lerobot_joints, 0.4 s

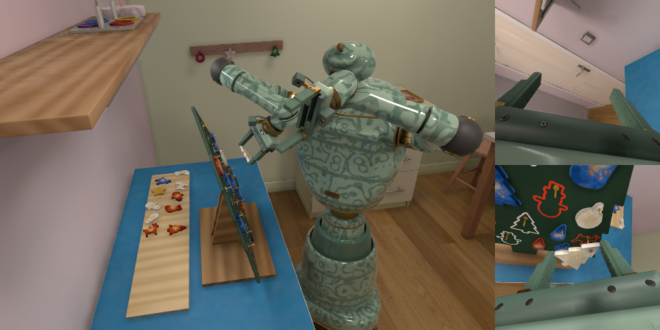R joints 140 30 -111 131 -129 140 -127, 378 -228 310, 21 -62 -75, -36 -77 53, 70. L joints 124 29 -80 101 66 -85 -158, 629 76 562, 97 -17 -16, -20 -29 -94, 110. Torso joints 280. Base. Camera 1218 430 862, -68 -54 -49, -60 80 -4
{"right_j1.pos": 140.0, "right_j2.pos": 29.9, "right_j3.pos": -110.8, "right_j4.pos": 131.0, "right_j5.pos": -129.3, "right_j6.pos": 139.9, "right_j7.pos": -126.9, "right_grip.pos": 63, "left_j1.pos": 124.1, "left_j2.pos": 29.5, "left_j3.pos": -79.7, "left_j4.pos": 100.8, "left_j5.pos": 66.5, "left_j6.pos": -84.9, "left_j7.pos": -158.1, "left_grip.pos": 100, "t1.pos": 279.6, "forward.pos": 0.0, "left.pos": 0.0, "turn_left.pos": 0.0}

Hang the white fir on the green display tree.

{"right_j1.pos": 133.3, "right_j2.pos": 9.7, "right_j3.pos": -120.1, "right_j4.pos": 121.2, "right_j5.pos": -134.1, "right_j6.pos": 136.4, "right_j7.pos": -129.1, "right_grip.pos": 54, "left_j1.pos": 124.0, "left_j2.pos": 29.5, "left_j3.pos": -79.7, "left_j4.pos": 100.8, "left_j5.pos": 66.4, "left_j6.pos": -84.8, "left_j7.pos": -158.1, "left_grip.pos": 100, "t1.pos": 279.6, "forward.pos": 0.0, "left.pos": 0.0, "turn_left.pos": 0.0}
